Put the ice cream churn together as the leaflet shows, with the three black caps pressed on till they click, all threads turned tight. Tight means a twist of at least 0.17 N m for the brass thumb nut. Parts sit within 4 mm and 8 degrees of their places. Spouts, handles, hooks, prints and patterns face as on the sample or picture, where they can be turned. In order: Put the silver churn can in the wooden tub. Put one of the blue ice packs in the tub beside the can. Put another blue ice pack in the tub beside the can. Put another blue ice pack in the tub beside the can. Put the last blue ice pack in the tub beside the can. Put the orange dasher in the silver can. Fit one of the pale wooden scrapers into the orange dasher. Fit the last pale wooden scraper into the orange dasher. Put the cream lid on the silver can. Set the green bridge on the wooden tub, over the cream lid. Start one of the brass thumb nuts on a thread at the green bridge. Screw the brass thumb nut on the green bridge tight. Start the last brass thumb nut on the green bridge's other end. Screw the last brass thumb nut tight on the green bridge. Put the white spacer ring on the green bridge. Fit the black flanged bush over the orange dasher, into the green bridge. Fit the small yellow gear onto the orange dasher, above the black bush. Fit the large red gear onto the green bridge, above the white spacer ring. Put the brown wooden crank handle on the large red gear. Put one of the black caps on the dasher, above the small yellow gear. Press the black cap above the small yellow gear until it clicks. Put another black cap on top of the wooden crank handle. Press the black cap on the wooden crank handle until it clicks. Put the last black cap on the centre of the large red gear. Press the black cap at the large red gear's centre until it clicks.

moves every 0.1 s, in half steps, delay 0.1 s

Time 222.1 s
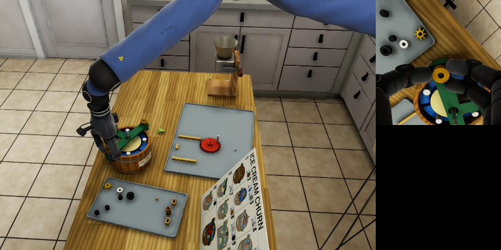C542 R436707445500600500447500585018t500479658i515519660m485520660e535567466

R501498496500596500500t500500499i500500499m500499499
R501498496500610500500t500502498i500498498m500498498
R500500497501616498500t500504496i500495497m500494497
R498498499501616498500
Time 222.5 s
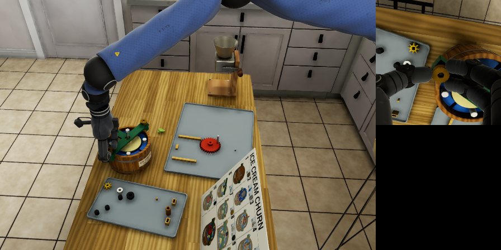C542 R435707445500600500510500600017t500480658i515519660m485519660e535575473

R500498497500614500500t500505498i500495499
R501498498500614500500i500495499m500495499
R501498498500612500500
R501498498500610500500
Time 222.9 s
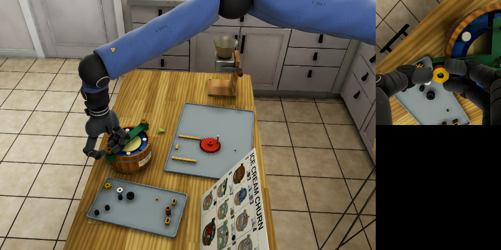C542 R435707445500600500581500559014t500481657i515517659m485518659e535585476

R503498497500608500500e496540492
R503498497501608498500
R503500497501608498500
R504500498500606500500
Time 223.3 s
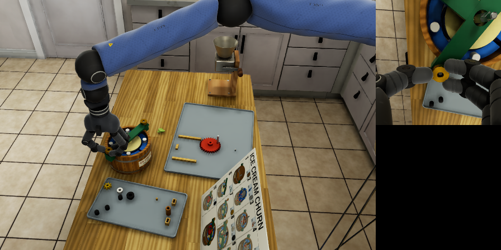C542 R435707446500600500599500483014t500481658i515517660m485517660e535592478

R504498498500604500500
R504500498500604500500
R504500495500604500500
R504500495500604500500e496526492
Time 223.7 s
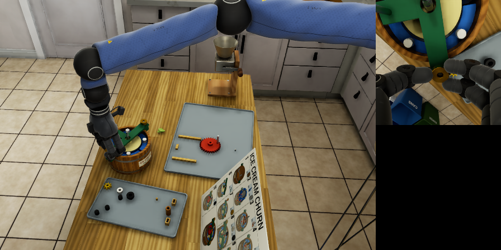C542 R435707446500600500558500419014t500481658i515517660m485517660e536598480

R504500495500604500500
R505498494500602500500
R505498494498602499500
R505500494498600499500
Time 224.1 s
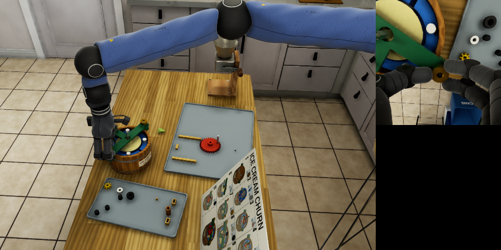C542 R436707446499600500486500401014t500480658i515517660m485517660e537603482

R505500494501598498500e494514482
R504500493501596498500e497506482
R504498493500596500500e492504485
R504500493500596500500e497508487
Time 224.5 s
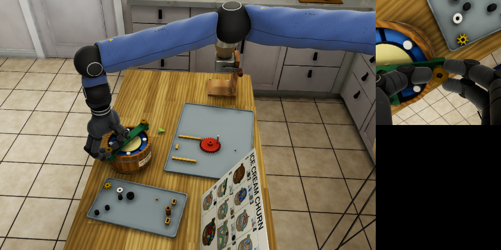C542 R436707446500600500424500435014t500480658i515516659m485517659e537606482

R504500493500594500500e492500485
R502498494500588500500e490482484
R502498494500578500500e490470484
R502498494500560500500e493470484
